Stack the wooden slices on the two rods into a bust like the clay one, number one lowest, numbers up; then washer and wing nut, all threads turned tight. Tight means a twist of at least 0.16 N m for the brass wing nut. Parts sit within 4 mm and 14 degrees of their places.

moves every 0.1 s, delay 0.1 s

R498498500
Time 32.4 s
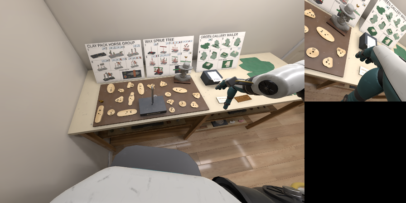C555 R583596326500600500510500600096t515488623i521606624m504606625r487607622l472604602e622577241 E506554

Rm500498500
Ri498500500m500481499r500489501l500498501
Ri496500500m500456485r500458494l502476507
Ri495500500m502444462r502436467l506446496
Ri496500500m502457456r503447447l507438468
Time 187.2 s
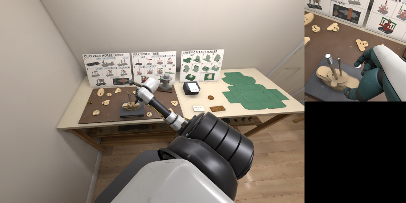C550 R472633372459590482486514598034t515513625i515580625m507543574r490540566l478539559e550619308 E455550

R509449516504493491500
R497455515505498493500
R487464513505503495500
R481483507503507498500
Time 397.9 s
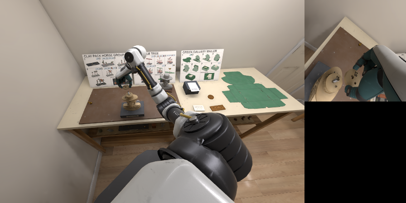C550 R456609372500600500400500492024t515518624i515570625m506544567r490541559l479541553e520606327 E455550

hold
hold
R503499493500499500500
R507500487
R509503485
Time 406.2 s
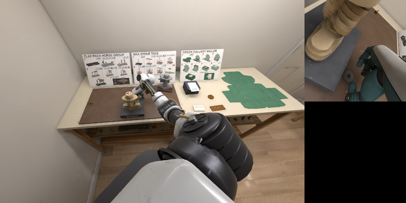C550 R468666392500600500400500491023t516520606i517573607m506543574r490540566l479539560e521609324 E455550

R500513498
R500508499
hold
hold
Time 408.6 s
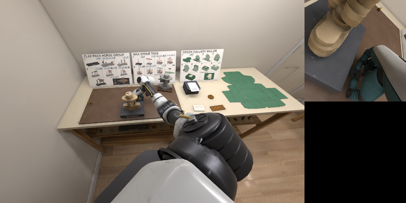C550 R468668392500600500400500491012t517527606i518565608m506544568r490540561l479540555e521609324 E455550

R500463500500505500500
R500452501500508500500m500500497r500501498l500501498
R499444501500511500500
R498442497500514500500
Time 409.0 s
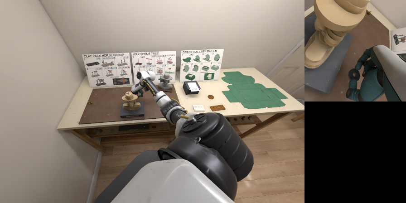C550 R468651393500600500400500501012t517527607i518565608m506544565r491541559l479540553e527610324 E455550

R498440493500515500500m500501499r499501499l500501499
R497442487500515500500
R496443482500515500500
R494446476499515500500
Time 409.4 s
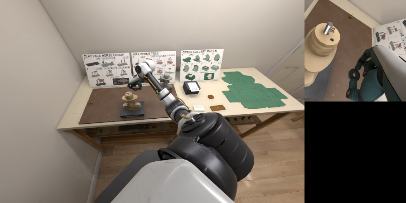C550 R467628389500600501402500522012t517527607i518565608m506544564r490542558l478541552e533609324 E455550

R493449471499515500500
R492461469499514500500
R493479469500510500500
R496493475500506500500
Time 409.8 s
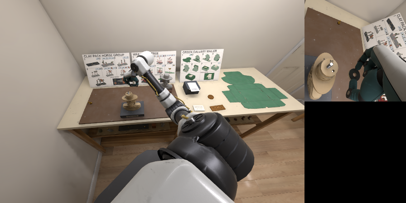C550 R464613378500600500408499540012t517527607i518565608m506545564r490542558l478541552e531611323 E455550

R499498487
R499499496499501500500
R499499499
hold
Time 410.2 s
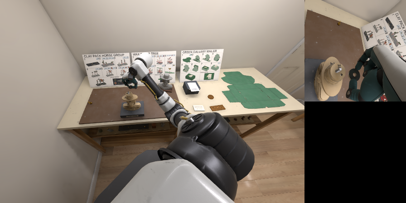C550 R464613375500600500409500542012t517527607i518565608m506545564r490542558l478541552e531613321 E455550

hold
hold
R496498491
R492500484
R490503481
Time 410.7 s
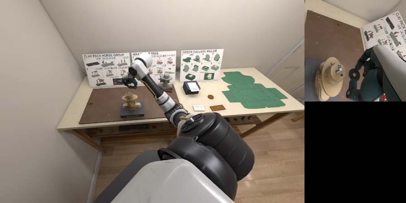C550 R464613374500600500409500542012t517527607i518565608m506545564r490542558l478541552e530613320 E455550

R491505484
R495505490
R498504496
R500502499
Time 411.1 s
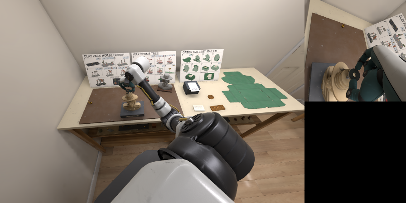C550 R461615368500600500409500542012t517527607i518565608m506545564r490542558l478541552e526617316 E455550

R500502499
R500502498
hold
R499500499
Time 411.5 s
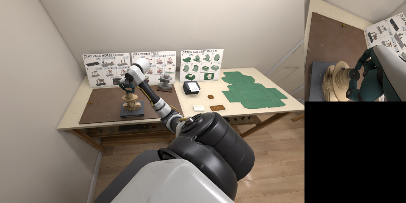C550 R461617368500600499409500542012t517527607i518565608m506545564r490542558l478541552e526618315 E455550

hold
hold
Rt499503498r500501499
hold
R500501498
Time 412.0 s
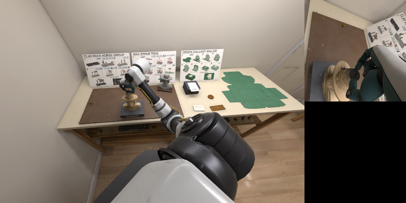C550 R461617368500600499409500542012t517527607i518565608m506545564r490542557l478541552e526618315 E455550

R500506498
R500509499
R499510499
R500508498t499502499i500498499
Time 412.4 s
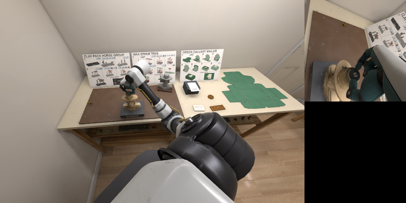C550 R461620368500600500409500542012t517527607i518565608m506545564r490543557l478541552e527619313 E455550

Rt500501500i500499500
Rt500498500i500502500
R499499499t500495500i500504500
Rt499493502i499507500m500499503r500500502l500500502
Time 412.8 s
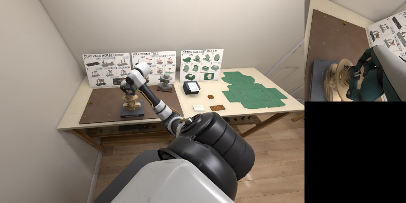C550 R461622368500600500409500542013t517527607i518566608m506545564r490543557l478541552e527620313 E455550

Rt500496500m500499506r500498503l500499504
Rt500499499m500499507r500497504
Rm500500506r500499503l501497504
Rm500500504r500500502l501499503
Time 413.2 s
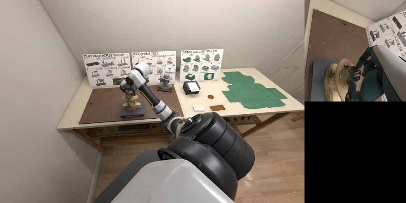C550 R461622368500600499409500542021t516522607i517572608m506543570r490540561l478540556e527620312 E455550

Ri500499500m500500503r500500502l501499503
Rr500500502
Rr500500502
Rr500500502
R500497499t499496500i499506500r500500502
R500488499t498488509i498515513
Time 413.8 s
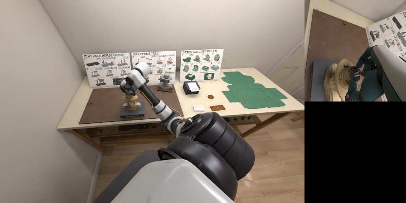C550 R461622368500600499409500542020t517522606i517571608m506543574r490540565l479539559e527620313 E455550

R500478499t499482516i498527518
R499473499t498472516i500526514
R499476498t499476508
R500485498t500484501i501507498
